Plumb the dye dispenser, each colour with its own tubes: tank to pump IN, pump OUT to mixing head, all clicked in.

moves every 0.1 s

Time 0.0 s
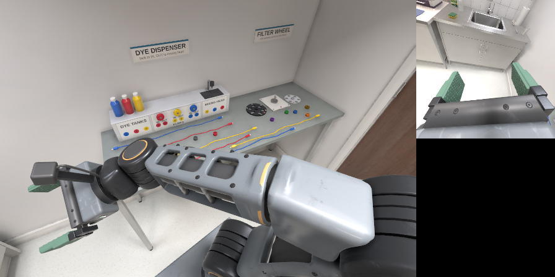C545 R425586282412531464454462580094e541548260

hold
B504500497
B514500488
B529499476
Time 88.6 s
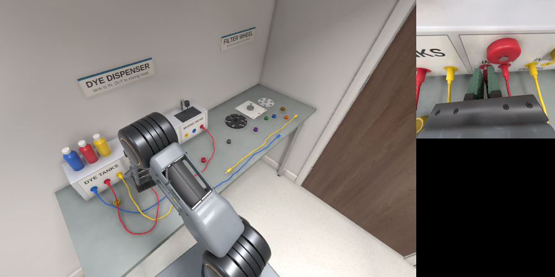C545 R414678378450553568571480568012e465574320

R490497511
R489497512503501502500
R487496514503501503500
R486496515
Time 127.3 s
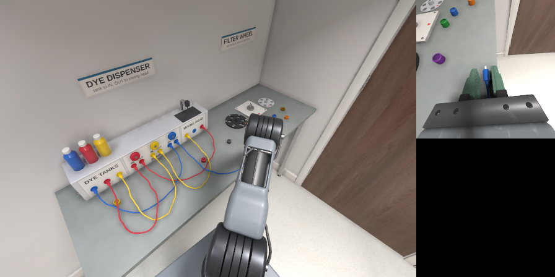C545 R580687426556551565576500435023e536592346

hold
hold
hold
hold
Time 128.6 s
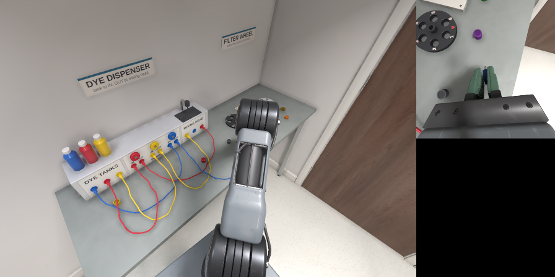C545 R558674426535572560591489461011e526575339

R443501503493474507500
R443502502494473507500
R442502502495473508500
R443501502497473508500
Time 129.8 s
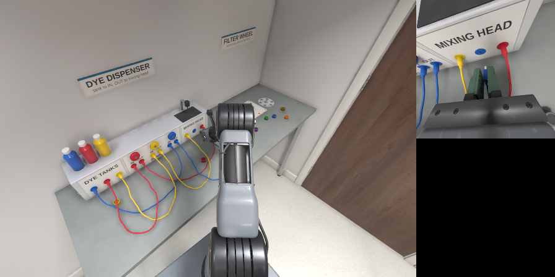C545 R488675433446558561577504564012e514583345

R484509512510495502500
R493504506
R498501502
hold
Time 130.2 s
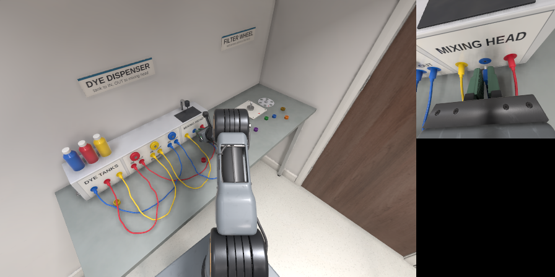C545 R484677437442551564574500568012e513588348

hold
hold
R498501502
R496502504
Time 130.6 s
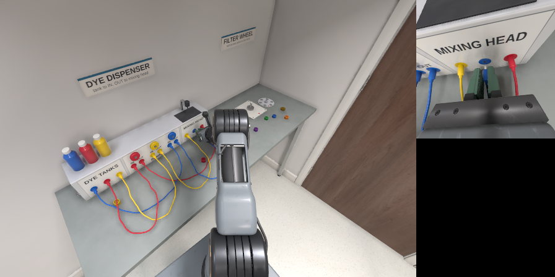C545 R483678437442551563574500567012e512588348

R495501505
R497500504
R497499503
R497500503
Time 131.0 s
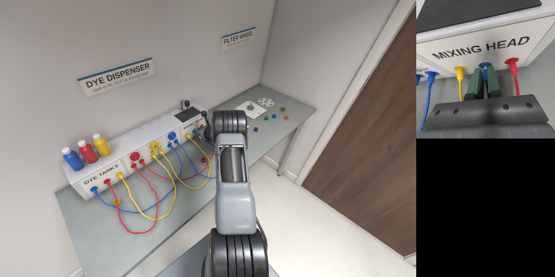C545 R482678439442551563574500567012e512590349

R496500504501499501500
R495499505
R492498508502500501500
R490498510
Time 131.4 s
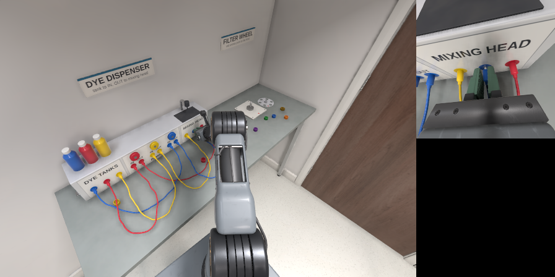C545 R481678440442551563574500568012e511591350

R488498511
R487498512503500502500
R486498513
R486497514
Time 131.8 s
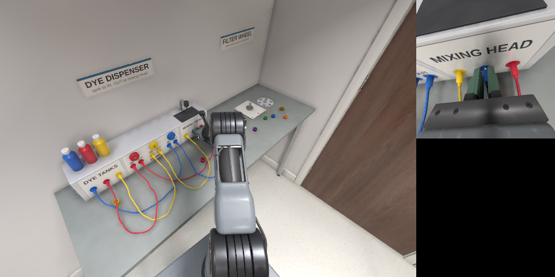C545 R479678441442551563574500567012e510592350

R486495513
R487495511
R492496507502499502500
R496497503501499501500
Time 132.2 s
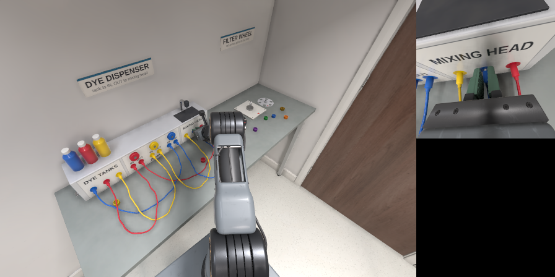C545 R480678440443552563574500567012e510592349

R498498500
R499498499501500501500
R499498499
R500498499
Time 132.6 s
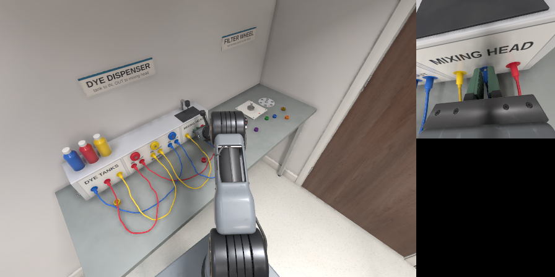C545 R481678440443552564575500566012e511591349

hold
R500498499
R500499499500499501510
R500499500500499500508
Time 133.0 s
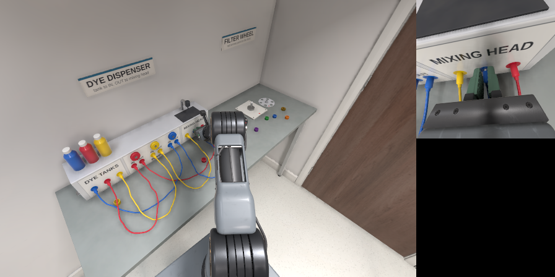C545 R481678440443552564574500567012e511591349

R500499500501500501500
R503499497504500503500
R506500493506500506500
R506501493508500507500
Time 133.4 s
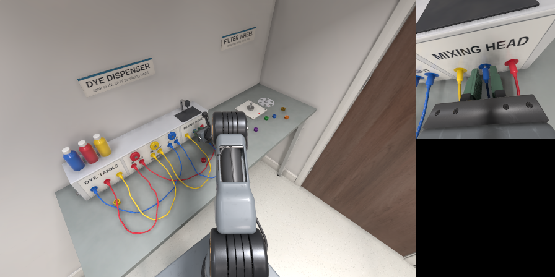C545 R482678439440545566574500567020e512591349

R504501495508500508500
R502502497507499507500
R501501498507499506500
R500501499504500504500
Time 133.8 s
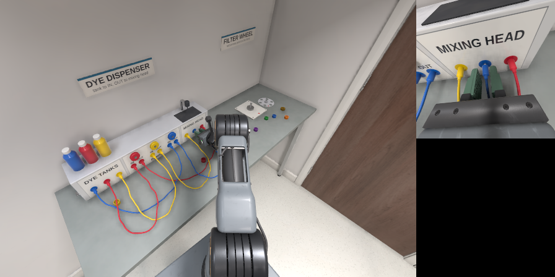C545 R483679437436532570574500568020e514595350

hold
R499500500
R499500500500500500480
hold
hold
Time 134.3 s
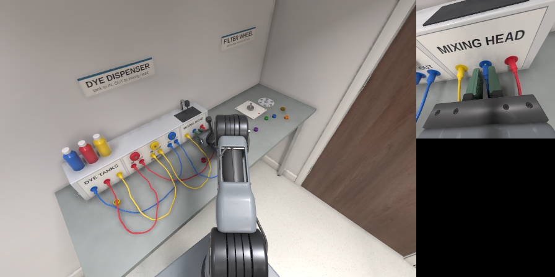C545 R483679438436531570574500567010e514595351

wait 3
R500500500
hold
hold
R498499502501500500500
R496499504
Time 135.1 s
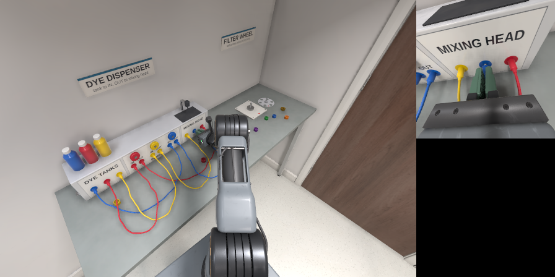C545 R483679438436531570574500567005e514596351

R493498507
R491498510502499501500
R488497512
R486497513
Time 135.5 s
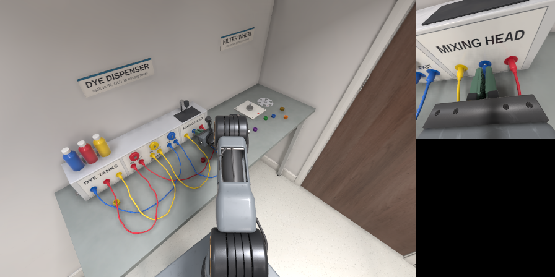C545 R482679439436531570574500568005e513596352

R483496516
R481495518504499502500
R480495518
R483496515
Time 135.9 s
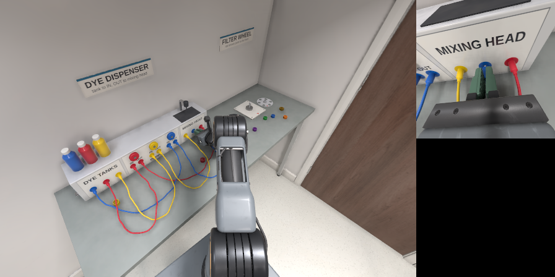C545 R480679439436532570573500568006e512597352

R489497510502500502500
R495499504501500501500
R497499501
R498500500
